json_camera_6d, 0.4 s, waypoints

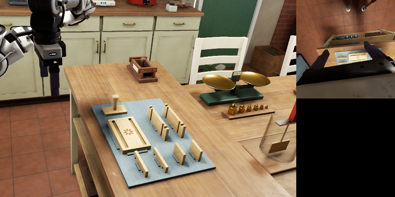R -275 -46 838, -11 86 50, -49 -49 72, 110. Base. Camera 748, 12 -86 -50
{"arm": {"position": [-0.275, -0.046, 0.838], "rotation": [-0.866, 0.163, -0.473, -0.488, -0.488, 0.724], "gripper": 0.110}, "base": [0.000, 0.000, 0.000]}

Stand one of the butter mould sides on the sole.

{"arm": {"position": [-0.272, -0.044, 0.839], "rotation": [-0.865, 0.159, -0.476, -0.488, -0.490, 0.723], "gripper": 0.110}, "base": [0.059, -0.025, 0.001]}
